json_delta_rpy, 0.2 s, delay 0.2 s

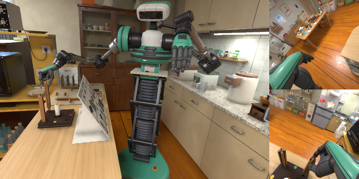R 417 -593 1063, 29 12 -95, 46 -89 3, 5, tips 16 34 124, 16 62 125, 7 45 62, -10 43 56, -22 42 50. L 535 167 1268, 0 0 -100, -100 0 0, 96, tips 15 12 123, 21 -106 124, 4 -106 125, -13 -107 122, -28 -104 102. Base. Camera 1182 142 1367, -93 -20 -32, -23 97 6

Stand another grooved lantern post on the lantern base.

{"right": {"position": {"x": -0.7, "y": 0.4, "z": -4.6}, "grip": 0.00, "middle": {"middle_x": 0.0, "middle_y": 0.0, "middle_z": 1.1}}}
